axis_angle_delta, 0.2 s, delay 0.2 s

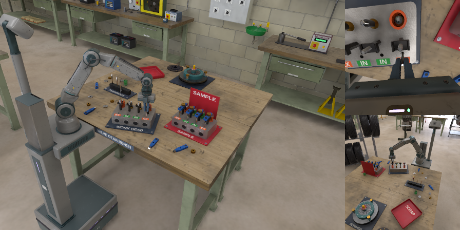R 406 -393 1104, -1 0 -100, 40 -92 -1, 7. Base. Camera -781 -1297 2050, 72 42 -55, 54 -84 6

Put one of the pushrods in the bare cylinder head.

position: 0.0 -0.1 -1.3; rotation: -0.74 -0.65 0.16 0.1; gripper: 0.0
base: 0.0 0.0 0.0
